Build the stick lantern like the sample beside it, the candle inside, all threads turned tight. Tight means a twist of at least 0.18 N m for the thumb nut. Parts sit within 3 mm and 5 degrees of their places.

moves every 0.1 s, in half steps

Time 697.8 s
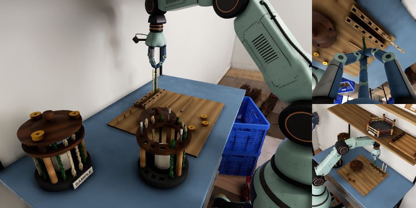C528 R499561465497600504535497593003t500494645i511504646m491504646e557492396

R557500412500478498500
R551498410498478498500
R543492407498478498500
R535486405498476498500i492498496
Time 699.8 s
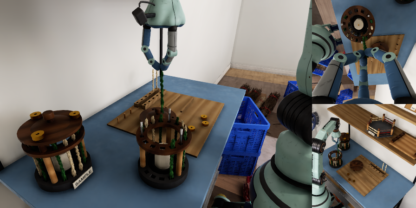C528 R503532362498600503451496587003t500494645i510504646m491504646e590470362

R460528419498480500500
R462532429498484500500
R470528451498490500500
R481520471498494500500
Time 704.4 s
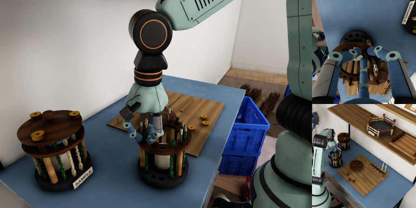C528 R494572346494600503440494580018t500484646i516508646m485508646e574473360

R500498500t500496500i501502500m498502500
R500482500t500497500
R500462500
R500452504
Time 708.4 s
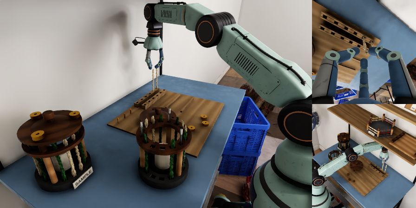C528 R494569490495600507548497588023t500480646i517510646m483509646e548517417

R498528498
R500526500
R500516500
hold
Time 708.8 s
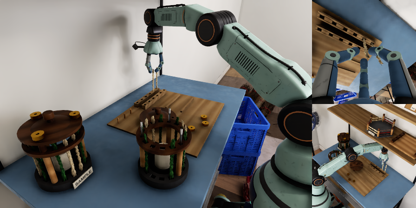C528 R493573489495600507548497588023t500480646i517510646m483509646e548516416

hold
Rt500505500i496498500m504498500
R500500500500500498500
Rt500505500i496498500m504498500
Rt500505500i496498500m504498500
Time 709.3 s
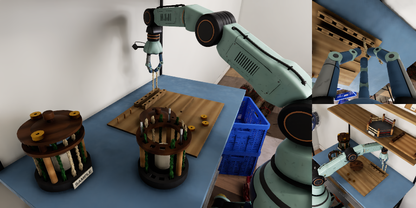C528 R493573489496600507548496588015t500485646i513508646m487508646e548516416

Rt500505500i496498500m504498500
Rt500505500i496497500m504498500
Rt500505500i500499500m501500500
Rt500505500
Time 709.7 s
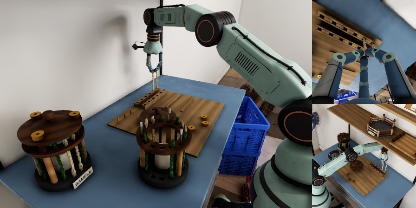C528 R493573489496600507548496588006t500492647i511506647m489506647e548516416

Rt500503500i498500499m501499499
Rt500502498i494497497m506497497
Rt500503497i491495496m508495496
Ri492496496m508496496
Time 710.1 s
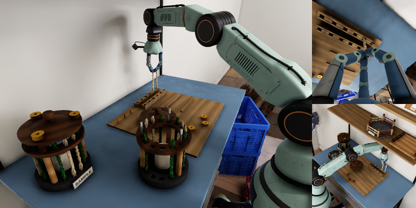C528 R493573489496600507548496588003t500494646i510505646m490505646e548516416

hold
Ri493498497m507498497
hold
R500498500
R500492502
R500486502
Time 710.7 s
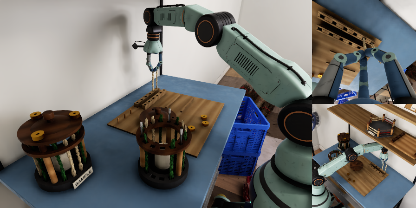C528 R493572490496600507548496588003t500494645i510504646m490504646e548517416

R500484500
R502484496t500502499
R510488488
R513494482
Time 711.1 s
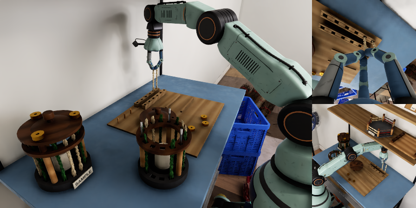C528 R495569488496600507548496588003t500494645i510504646m490504646e549514415

R510492488
R504488496
R502482500
R502476496500498500500
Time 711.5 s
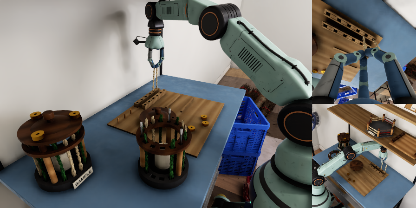C528 R496566487496600507548496588003t500494645i510504646m490504646e550511413

R503482480500494500500
R509490458500488500500
R514492432500480498500
R517490411500472498500
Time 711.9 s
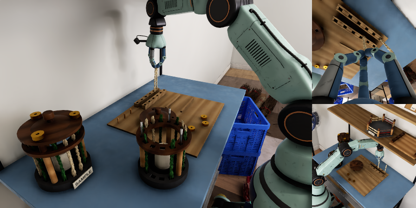C528 R498564475496600506537496593003t500494645i510504646m490504646e553500405

R521490401500468498500
R523490399500468496500m507497496
R523490395498468496500
R521492397498468498500
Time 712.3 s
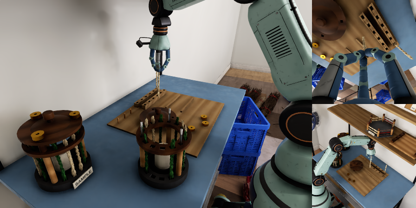C528 R502562453496600506514495599003t500494645i510504646m490504646e561485388

R521490397498468498500
R521490395498468496500
R521488397498468496500i493497497
R519482401498468498500
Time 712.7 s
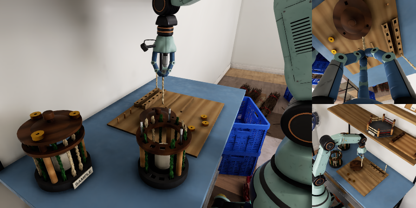C528 R507559430497600505488495599003t500494645i510504646m490504646e571476374

R517472401498470498500
R515462405498470496500
R513448410498472496500
R509438414498474498500
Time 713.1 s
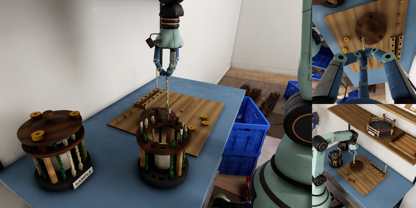C528 R510550409497600504467495594003t500494645i510504646m490504646e583471363

R506430422498476498500
R500426426498476498500
R496432420496474498500
R491442412496474498500
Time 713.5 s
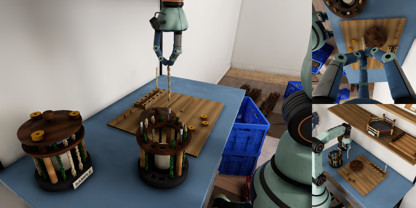C528 R510535391498600503449496586003t500494645i510504646m490504646e592469359

R487460406498472498500
R483480400498470498500
R479500399498468498500
R475514397498468498500
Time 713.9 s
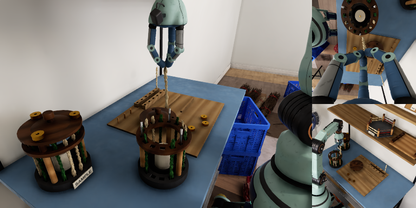C528 R506532370498600503430497572003t500494645i510504646m490504646e594469361

R473522397496470498500
R475524401496470498500
R477522407496472498500
R477520417498474500500
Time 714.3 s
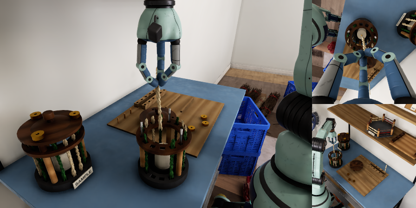C528 R501537349499600501416499555003t500494645i510504646m490504646e588470363

R482518441498482500500
R491514464498490500500
R496508484498496500500
hold
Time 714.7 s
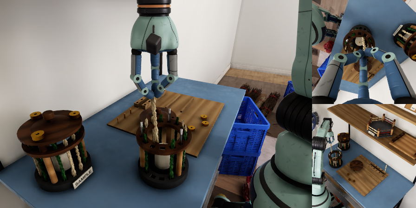C528 R499540342499600501413499549003t500494645i510504646m490504646e584471362

R498500500498500500500
hold
R498500500t500502499i492497496
R490502498
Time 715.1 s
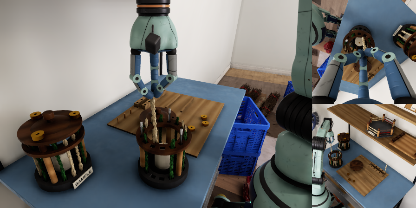C528 R499540342499600500413499549003t500494646i510504646m490504646e583471362

R482504497
R486504496
hold
R500504500
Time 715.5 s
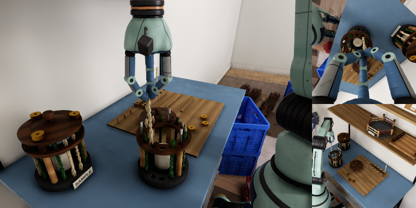C528 R496540342499600500413499549003t500494646i510504646m490504646e581471361

R500508500
R500510500
R500510500
hold
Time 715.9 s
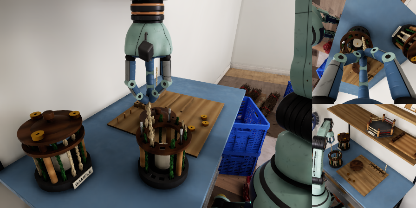C528 R496542342499600500413499549003t500494646i510504646m490504646e581471361

R500502500
hold
hold
R506518500500500504500
R512538502498500508500
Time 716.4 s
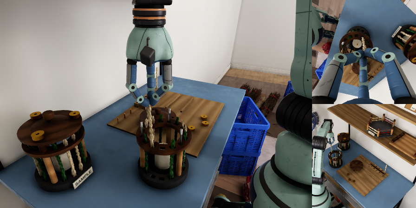C528 R497545342497600500413498549003t500494646i510504646m490504646e581471361

R514544504498498510500
R512544504500498508500
R506554500500500504500
R502564500
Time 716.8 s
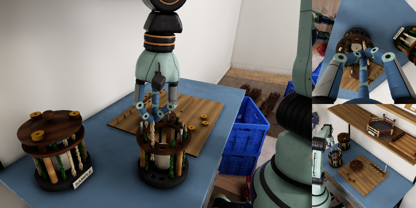C528 R499557342493600499413494548003t500494646i510504646m490504646e585471362

R500564500
R500558500
R500544500
R500528500
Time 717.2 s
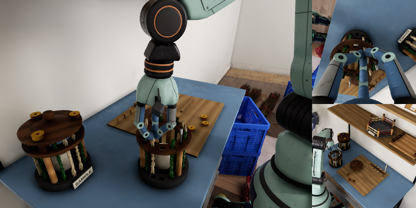C528 R499568342493600499413494548003t500494646i510504646m490504646e581471361

R502518500
R500516500
R500510500
hold
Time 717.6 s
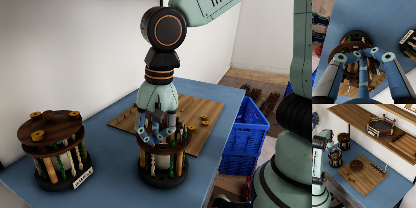C528 R499571342493600499413494548003t500494646i510504646m490504646e580472361

hold
hold
R500508500
R500514500t500501500i494497497m505498498
Ri498499499m502499499
